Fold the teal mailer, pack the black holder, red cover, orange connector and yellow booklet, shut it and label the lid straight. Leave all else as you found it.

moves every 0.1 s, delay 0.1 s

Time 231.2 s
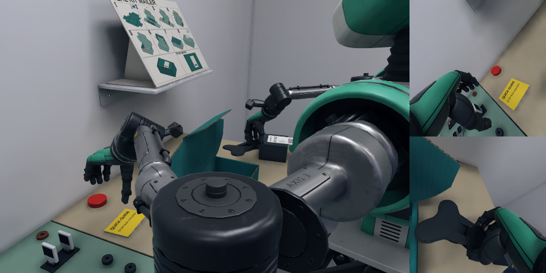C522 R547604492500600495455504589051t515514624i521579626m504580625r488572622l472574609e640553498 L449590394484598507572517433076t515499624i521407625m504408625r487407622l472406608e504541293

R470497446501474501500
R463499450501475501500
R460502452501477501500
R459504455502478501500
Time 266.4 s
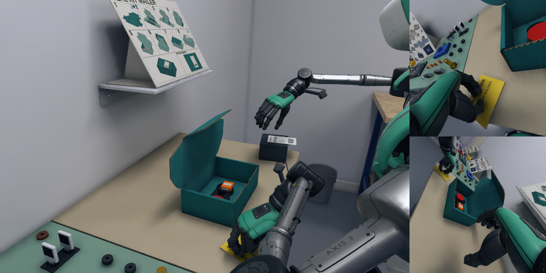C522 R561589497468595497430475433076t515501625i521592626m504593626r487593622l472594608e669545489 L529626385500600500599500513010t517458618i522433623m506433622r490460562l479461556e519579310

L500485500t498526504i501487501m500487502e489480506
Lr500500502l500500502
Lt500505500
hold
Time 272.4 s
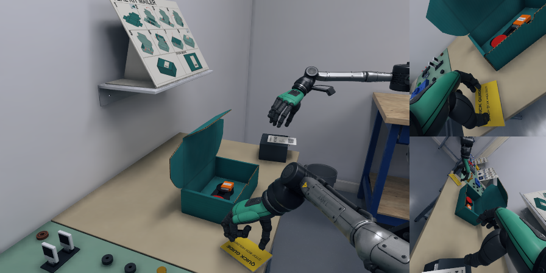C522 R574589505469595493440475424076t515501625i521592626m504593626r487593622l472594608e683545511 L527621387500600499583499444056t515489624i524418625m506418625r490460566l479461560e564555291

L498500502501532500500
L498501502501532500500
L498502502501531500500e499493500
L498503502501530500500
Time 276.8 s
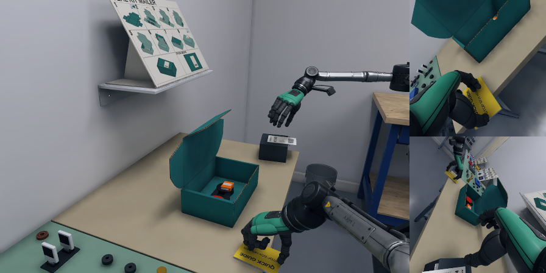C522 R574589505469595493440475424076t515501625i521592626m504593626r487593622l472594608e683545511 L539626384499600500578501438057t514490624i524418625m507417625r490460566l479461560e569555286

hold
Lt504501501
hold
L501507498498499497500m500503500
L501506499497499495500t505501500
L501505499496499495500t502500500
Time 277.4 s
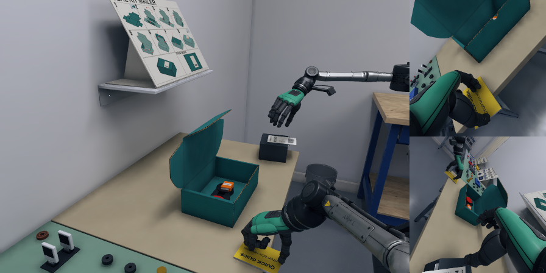C522 R575589505469595493440475424076t515501625i521592626m504593626r487593622l472594608e683545511 L539626384500600499579499438058t517490625i524418626m506417625r490460566l479461560e569555286

L501505499496499495500t498499499
L502505499496498495500
L503505499497496496500
L504506498498495497500i500501500m500501500
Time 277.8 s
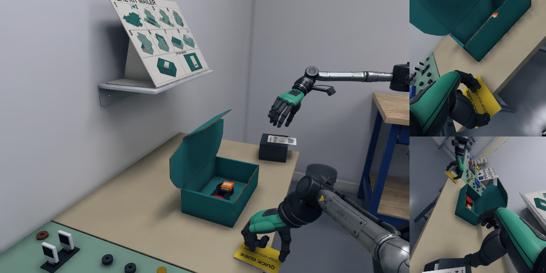C522 R574589505469595493440475424076t515501625i521592626m504593626r487593622l472594608e683545511 L540626384505600496580493440056t516489624i523417626m506420625r490460566l479461560e567555288

L505506498498495498500
L505506498498496498500m500499500
L505506499498496498500
L505506499499496498500i501505500m500499500
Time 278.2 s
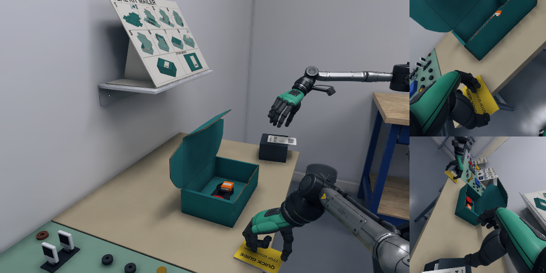C522 R574589505469595493440475424076t515501625i521592626m504593626r487593622l472594608e683545511 L540626384506600496583493444058t516489624i523414625m506419625r490460566l479461560e567556288

L504506498499497498500m500499500
L503506498i501506500
Li500506500
hold
Li500507500m500499500
Lm500498501
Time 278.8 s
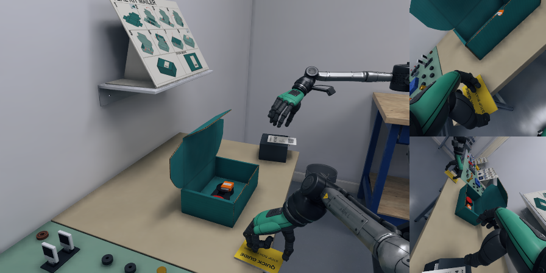C522 R574589505469595493440475424076t515501625i521592626m504593626r487593622l472594608e683545511 L541626384506600497585493447057t516489624i524415625m506419625r490460566l479461560e567556288

L503500498498501498500t499505500i500501500m500491500
L503489498498503499500t499511500i499494501m500484500
L501483499499510499500t499516500i499485500m500477499
L500485499501520500500t500513500i499487500m500486500
L501494497501527500500i500491499m500496500
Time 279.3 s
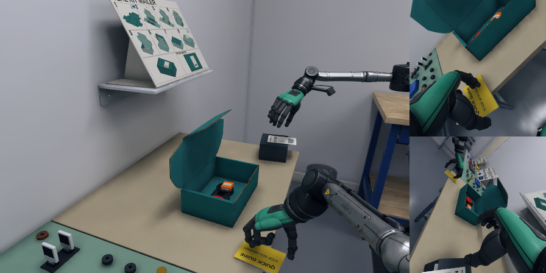C522 R574589505469595493440475424076t515501625i521592626m504593626r487593622l472594608e683545511 L542622383507600495581492442079t515500624i524409626m506402625r490460566l479461560e567555287

L502498497502530501500m500503501
L501499497502531500500m500503500
L501500497502531500500
L501501497502531501500
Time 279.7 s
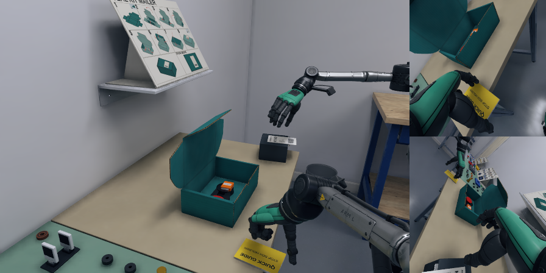C522 R574589505469595493440475424076t515501625i521592626m504593626r487593622l472594608e683545511 L543621382505600495552493415093t515507624i524400625m506399625r490460566l479461560e572551283

L502502498502531501500
L501502498502530500500
L501502497502530500500e493499506
L502503497502531500500
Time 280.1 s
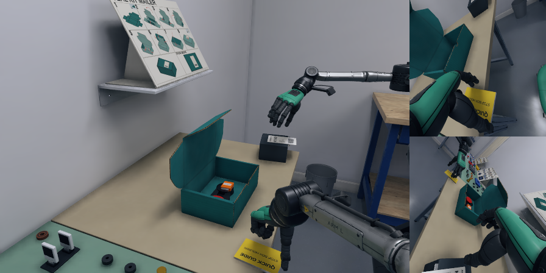C522 R574589505469595493440475424076t515501625i521592626m504593626r487593622l472594608e683545511 L543621381502600497507497400093t515507624i524400625m506400625r490460566l479461560e571551283

L501502497502531501500
L502503497502531500500
L502502498502531500500
L502502498501525500500
